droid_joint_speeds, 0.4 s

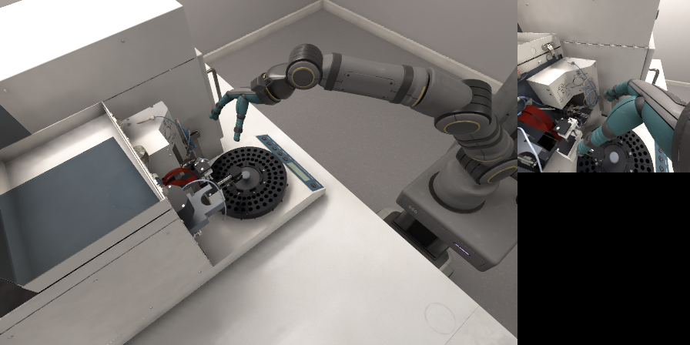R joints 23 33 -32 52 21 47 58, 559 -394 351, 71 6 -70, 0 -100 -9, 81, tips 13 -11 103, 18 89 104, 3 89 105. Torso joints 531. Camera 744 36 818, -29 -49 -82, -80 60 -7

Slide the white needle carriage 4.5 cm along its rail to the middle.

done
